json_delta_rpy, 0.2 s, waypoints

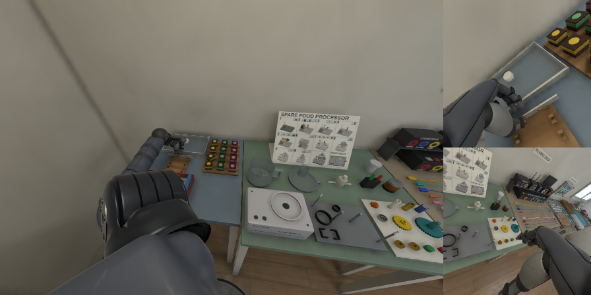R 541 -154 352, 0 0 -100, 100 0 0, 96, tips 15 -12 123, 21 106 124, 4 106 125, -13 107 122, -28 104 102. L 274 742 54, 0 0 -100, -70 -71 0, 14, tips 15 -33 124, 24 -61 125, 6 -62 125, -10 -40 66, -21 -40 59. Base. Head 54 41. Camera 99 68 659, 44 61 -66, 81 -59 0

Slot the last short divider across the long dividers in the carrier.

{"right": {"position": {"x": 0.4, "y": 0.1, "z": 0.2}, "thumb": {"thumb_x": 0.0, "thumb_y": 0.1, "thumb_z": 0.0}}, "left": {"position": {"x": 1.6, "y": -1.2, "z": -6.0}, "rotation": {"roll": 0.0, "pitch": 0.0, "yaw": -0.1}, "thumb": {"thumb_x": -0.4, "thumb_y": 0.1, "thumb_z": 0.0}, "index": {"index_x": 0.0, "index_y": 0.4, "index_z": 0.0}, "middle": {"middle_x": 0.0, "middle_y": -0.1, "middle_z": 0.0}, "ring": {"ring_x": -0.1, "ring_y": -0.1, "ring_z": -0.7}, "little": {"little_x": 0.3, "little_y": 0.0, "little_z": 0.1}}, "head": {"pan": -0.8, "tilt": 0.0}}
